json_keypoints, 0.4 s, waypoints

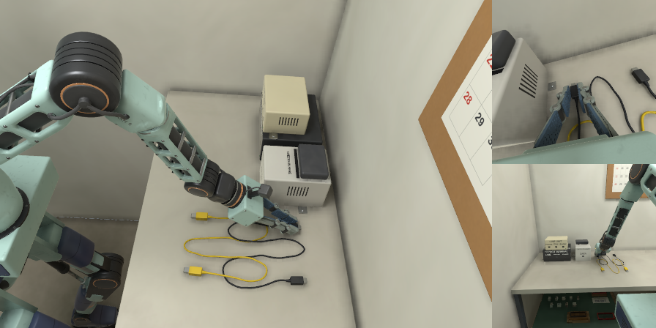R 684 79 882, 78 2 -63, 2 -100 -1, 18. Base. Camera 515 -447 1720, 5 65 -76, 100 0 7
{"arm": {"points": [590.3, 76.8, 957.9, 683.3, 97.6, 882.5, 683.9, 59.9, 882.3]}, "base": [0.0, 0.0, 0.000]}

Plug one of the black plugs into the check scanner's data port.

{"arm": {"points": [589.5, 80.1, 962.8, 681.8, 92.3, 886.5, 682.2, 72.2, 886.4]}, "base": [-0.1, 0.3, 0.000]}
